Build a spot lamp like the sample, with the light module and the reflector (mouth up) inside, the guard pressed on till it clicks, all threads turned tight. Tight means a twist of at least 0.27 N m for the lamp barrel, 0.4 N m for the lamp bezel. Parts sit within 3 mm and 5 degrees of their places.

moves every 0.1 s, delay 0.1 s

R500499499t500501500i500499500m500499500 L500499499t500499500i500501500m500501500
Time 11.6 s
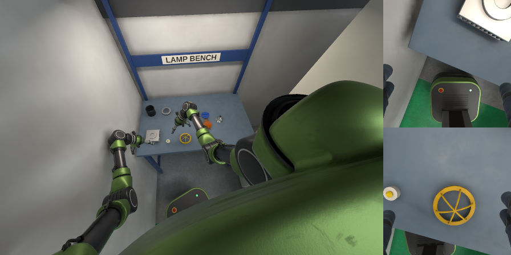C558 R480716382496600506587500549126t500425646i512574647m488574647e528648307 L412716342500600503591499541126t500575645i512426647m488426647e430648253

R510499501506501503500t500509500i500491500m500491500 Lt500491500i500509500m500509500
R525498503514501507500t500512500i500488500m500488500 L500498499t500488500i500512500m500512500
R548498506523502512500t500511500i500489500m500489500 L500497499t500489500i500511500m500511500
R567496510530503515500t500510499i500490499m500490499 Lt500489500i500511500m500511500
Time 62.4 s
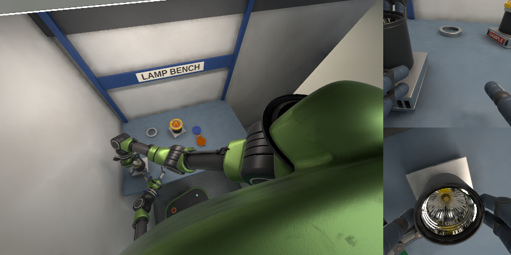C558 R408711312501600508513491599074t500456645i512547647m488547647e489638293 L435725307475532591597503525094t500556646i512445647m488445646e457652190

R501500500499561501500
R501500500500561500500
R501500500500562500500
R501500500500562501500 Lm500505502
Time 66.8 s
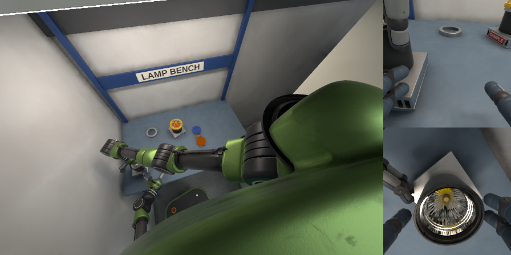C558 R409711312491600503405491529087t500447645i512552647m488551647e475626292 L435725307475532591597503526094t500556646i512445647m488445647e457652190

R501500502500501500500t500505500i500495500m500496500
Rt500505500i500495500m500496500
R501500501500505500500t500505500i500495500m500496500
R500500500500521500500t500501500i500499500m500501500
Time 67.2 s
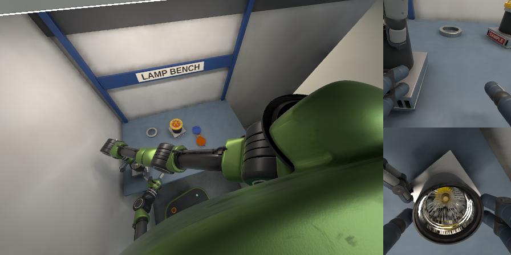C558 R409711313491600503405491530078t500453645i512547647m488548647e475625293 L435725307475532591597503526094t500556646i512445647m488445647e457652190

R500500500500541500500t500508500i500494500m500495500
R500500499500555501500t500516499i500488500m500488500
R500500499500560501500t500522497i500484499m500484499
R500500500500561501500
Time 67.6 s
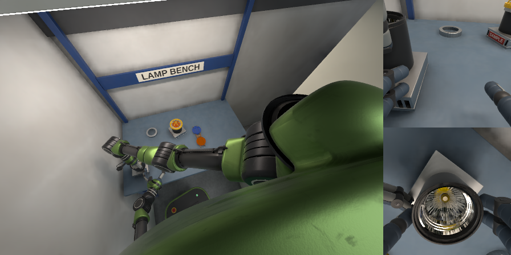C558 R409711313494600507429490570075t500454645i512546647m488546647e478628295 L435725307475532591597503525094t500556646i512445647m488445647e457652190

R499500500499561500500t500522497i500483498m500483498
R499499500499562500500 Lm500506500
R499499500500562501500
R500500500500562501500
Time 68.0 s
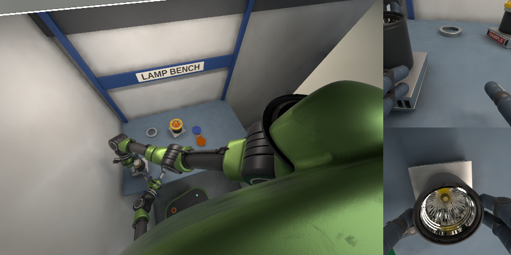C558 R408711313501600510495490599074t500455645i512545647m488546647e486636294 L435725307475532591597503525094t500556646i512445647m488445646e457652190

R500499501500561501500 Lm500506501
R500499501500561501500
R500499501500561501500
R500499501500561501500
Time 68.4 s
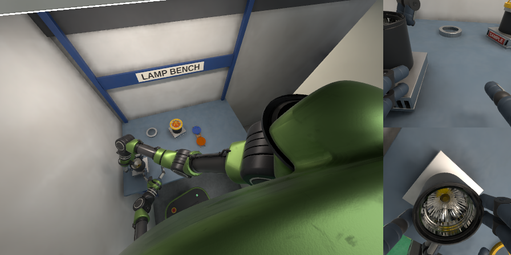C558 R408711313507600507563490577074t500455645i512545647m488546647e496643290 L435725307475532591597503525094t500556646i512445647m488445646e457652190

R500499501500561500500
R501499501500561500500 Lm500506502
R500499501500558501500
R500499500500541501500
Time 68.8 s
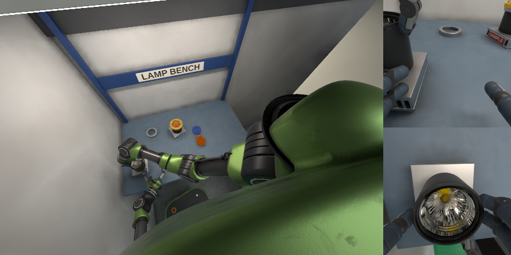C558 R408711313510600501598490514074t500455645i512545647m488546647e501646286 L435725307475532591597503525094t500556646i512445647m488445646e457652190

hold
R500499499500507500500
hold
hold
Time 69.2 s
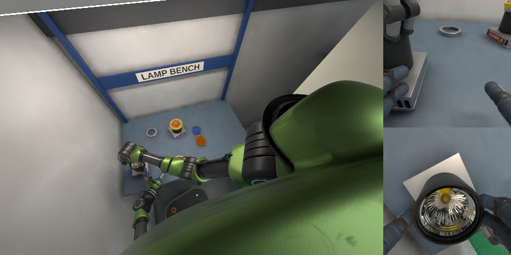C558 R408711313509600498599491487074t500455645i512546646m488546647e501647285 L435725307475532591597503526094t500556646i512445647m488445647e456652189

Lm500507501
Rt500516498i500487499m500487499
Rt500506500i500496500m500496500
R500499499500499500500t500499500i500501500m500501500
Rt500498500i500502500m500502500
R501499499500495500500t500497500i500503500m500503500
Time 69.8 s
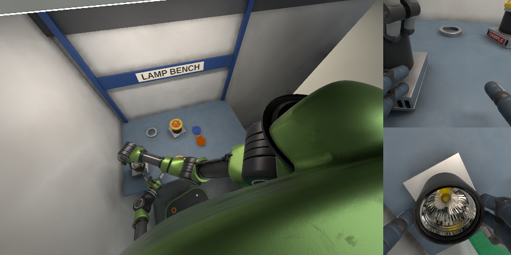C558 R407711313509600499599491487078t500453645i512548646m488548647e501647285 L435725307475532591597503526094t500556646i512445647m488445647e456652190

R501500499500478500500t500496500i500504500m500504500
R501500499500459500500t500493500i500506500m500505500
R501500500500445500500t500495500i500503500m500503500
R500500500500440500500m500501500
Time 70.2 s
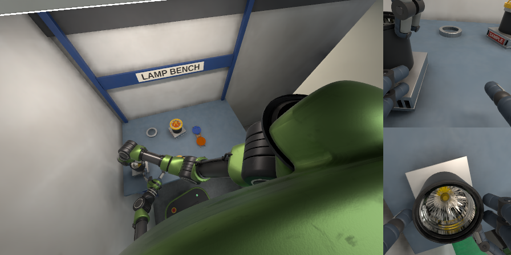C558 R408711313509600503596490526088t500447645i512553647m488553647e500646287 L435725307475532591597503525094t500556646i512445647m488445647e456652190

R500500500500439500500
R500499500499438501500
R501499499499438501500
R501499499499438500500
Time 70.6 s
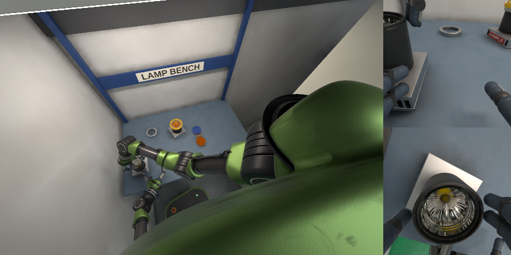C558 R408711313505600508553491584089t500447645i512553647m488553647e494641291 L435725307475532591597503526094t500556646i512445647m488445647e457652190

R501500499500439500500
R501500500500439500500
R502500499500439499500
R502499499500439499500
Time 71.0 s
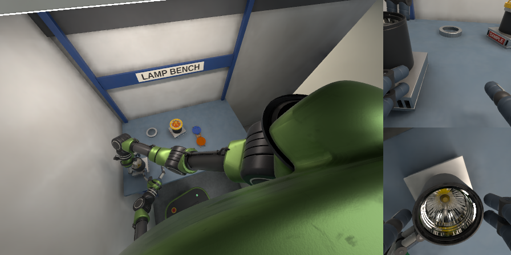C558 R408711313498600510483490598089t500447645i512553647m488553647e484634294 L435725307475532591597503526094t500556646i512445647m488445647e457652190

R502499499500439499500
R502499500499439499500 Lm500506500
R502499501500439499500
R502499500500442499500
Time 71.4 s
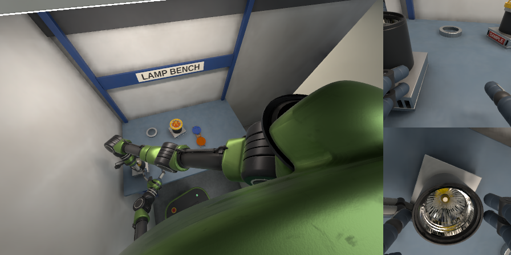C558 R408711313493600506421491561089t500447645i512553647m488553647e476626294 L435725307475532591597503526094t500556646i512445647m488445646e457652190

R502499500500459499500
R502499499 Lm500506501
R501499500500494500500
hold
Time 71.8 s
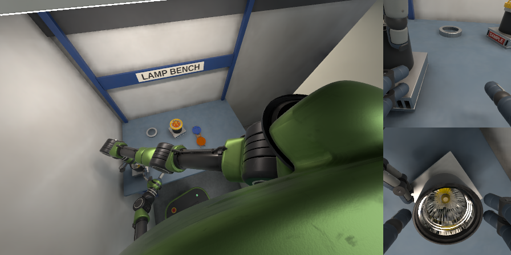C558 R409711313492600503405492529089t500447645i512553647m488553647e474625293 L435725307475532591597503525094t500556646i512445647m488445646e457652190

Lm500506502
Rt500505500i500496500m500496500
R501500501t500506500i500495500m500495500
Rt500506500i500495500m500495500
Rt500506500i500495500m500495500
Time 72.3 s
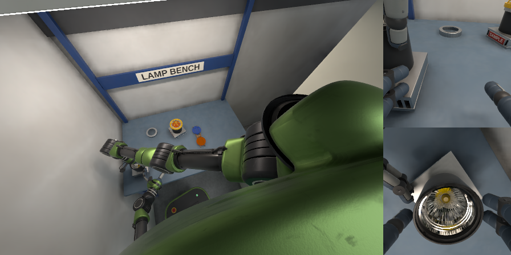C558 R409711313492600503405491529081t500451645i512549646m488549647e474625293 L435725307475532591597503525094t500556646i512445647m488445647e457652190

R501500501t500506500i500495500m500495500
R501500501500501500500t500501500i500495500m500501500
R501500500500505500500t500505500i500496500m500496500
R501500500500522500500t500513499i500491500m500490500
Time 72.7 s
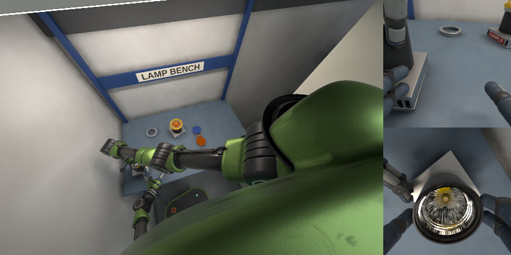C558 R409711313492600503405491531077t500453645i512547646m488549647e474625293 L435725307475532591597503526094t500556646i512445647m488445647e457652190

R501500500500541501500t500521497i500485499m500484499
R500500500500555501500t500522497i500483499m500483499
R500500500499560500500t500522497i500482499m500482499
R500500500499562500500
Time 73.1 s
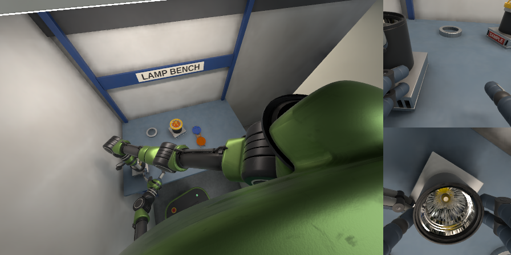C558 R409711313494600507436491576074t500456645i512546646m488547647e478628295 L435725307475532591597503525094t500556646i512445647m488445647e457652190

R500500500499562500500
R500500500500562501500
R500500500499562501500
R500500500499562501500
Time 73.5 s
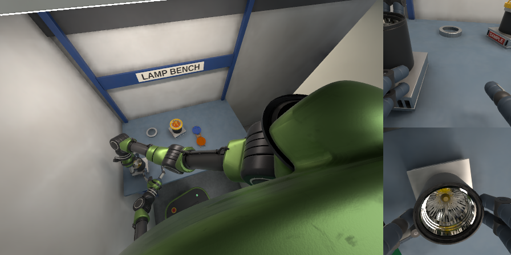C558 R408711313501600509504491599074t500456645i512546647m488547647e487636294 L435725307475532591597503526094t500556646i512445647m488445647e457652190

R500500500499562501500
R500500501500562501500 Lm500505500
R501500501500562501500
R501500501500562501500
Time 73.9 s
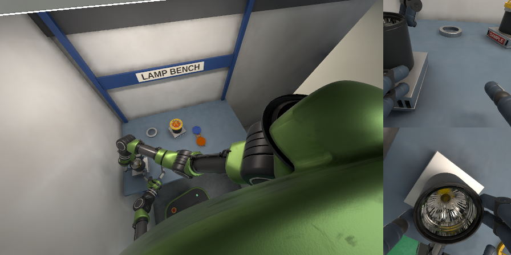C558 R408711313507600506570491571074t500456645i512546647m488547647e496643290 L435725307475532591597503526094t500556646i512445647m488445646e457652190

R501500500500562501500
R501500500500561501500
R501500500500558501500
R501500500500541501500
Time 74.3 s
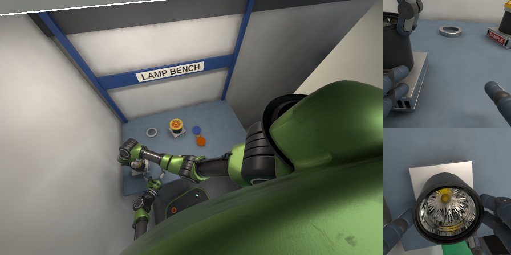C558 R408711313509600500599491506074t500455645i512546647m488547647e501647286 L435725307475532591597503525094t500556646i512445647m488445646e457652190

Lm500506502
hold
Lm500506502
hold
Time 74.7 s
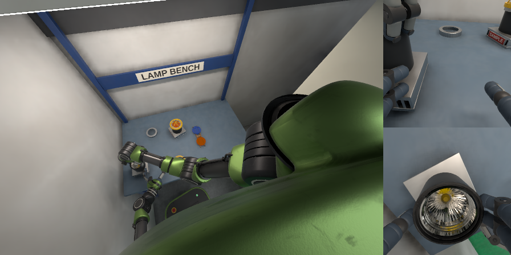C558 R408711313508600498599491488074t500456645i512546647m488547647e502647285 L435725307475532591597503526094t500556646i512445647m488445647e457652190

R501500500500500500500
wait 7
Rt500521498i500483499m500483499
Rt500510500i500492500m500492500
R501499499t500499500i500501500m500501500
R501500498501499501500t500499500i500502500m500502500 Lm500506501
R500500499501495501500t500498500i500503500m500503500
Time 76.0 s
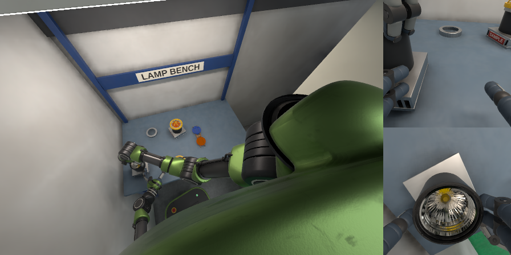C558 R408711313509600498599491488077t500454645i512547647m488548647e502647285 L435725307475532591597503526094t500556646i512445647m488445647e456652190

R500500499500478500500t500497500i500504500m500504500
R500500499500459499500t500492500i500506500m500506500 Lm500506500
R500500500500446499500t500492500i500504500m500503500
R500500500500440500500t500495500i500502500
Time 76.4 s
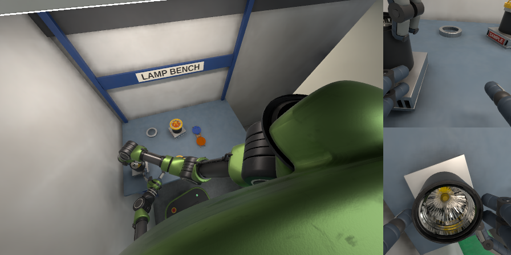C558 R408711313509600501598491517087t500448645i512552647m488552647e500646287 L435725307475532591597503525094t500556646i512445647m488445647e456652190

R500500500500439500500t500499500
R500499499500439501500
R500499499500439501500t500501500 Lm500506501
R501499499500439500500
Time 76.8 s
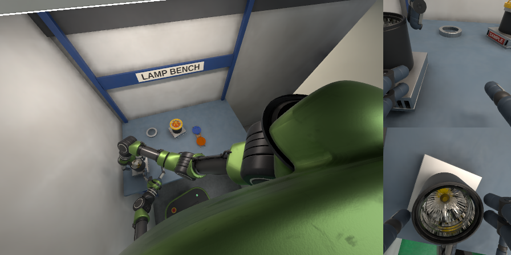C558 R408712313506600508562490578090t500445645i512553647m488553647e494641291 L435725307475532591597503525094t500556646i512445647m488445646e457652190

R501499499500439500500
R501500499500439499500 Lm500506502
R502500499499439499500
R502499499499439499500
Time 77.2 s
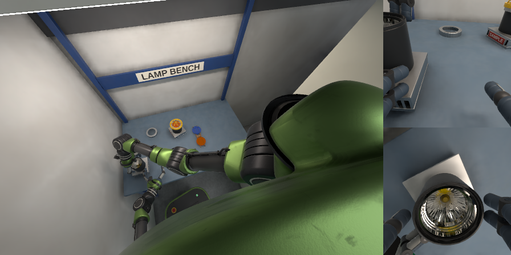C558 R408712313499600510493490599090t500446645i512553647m488553647e484634294 L435725307475532591597503525094t500556646i512445647m488445646e457652190

R502499500500439499500
R502499500500439499500
R502500500500439499500
R502499500500442499500
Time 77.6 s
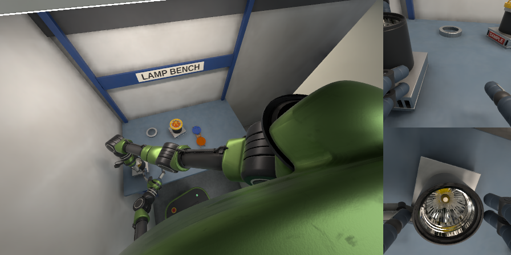C558 R408712313493600507428490569090t500446645i512553647m488553647e476626294 L435725307475532591597503526094t500556646i512445647m488445647e457652190

R502499500500459499500
hold
R501500500500494500500
hold
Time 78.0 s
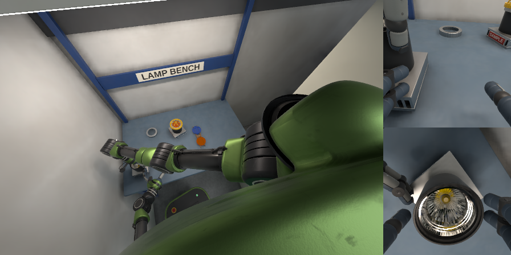C558 R409711313492600503405491530090t500446645i512553647m488553647e474625293 L435725307475532591597503526094t500556646i512445647m488445647e457652190

hold
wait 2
Rt500506501i500495500m500495500 Lm500505500
R501500501
Rt500506500i500495500m500495500
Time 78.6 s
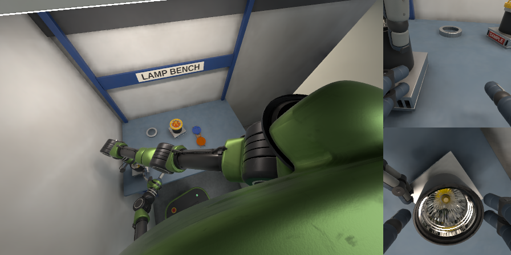C558 R409711313492600503405491530085t500448645i512551647m488551647e474625293 L435725307475532591597503526094t500556646i512445647m488445647e457652190

R501500501500501500500t500504500i500495500m500495500
Rt500504500i500495500m500495500
R501499500500505500500t500499500i500495500m500500499 Lm500505501
R501499500500521500500t500507500m500495500
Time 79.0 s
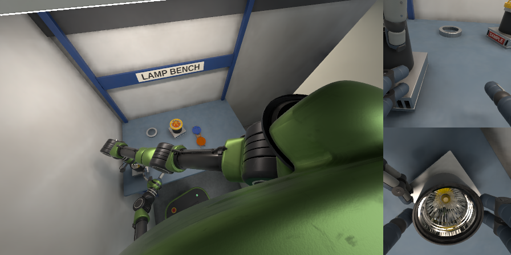C558 R409712313492600503405491531077t500452646i512547647m488547647e474625293 L435725307475532591597503525094t500556646i512445647m488445646e457652190

R501500500500540500500t500516499i500490500m500489500
R501500500500555500500t500523497i500485499m500483499
R500500500499560501500t500521497
R500500500499562501500t500522497i500482499m500481499
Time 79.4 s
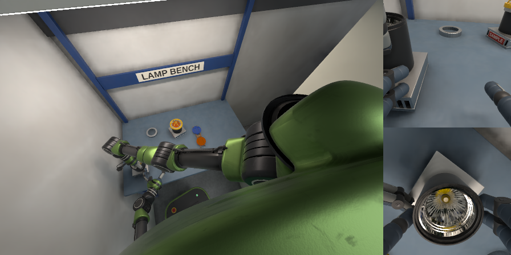C558 R409712313494600507429491570074t500455645i512546647m488547646e478628295 L435725307475532591597503525094t500556646i512445647m488445646e457652190

R500500500499562501500t500521497i500482498 Lm500505502
R500499500499562500500
R500499500499562500500
R501500500500562500500
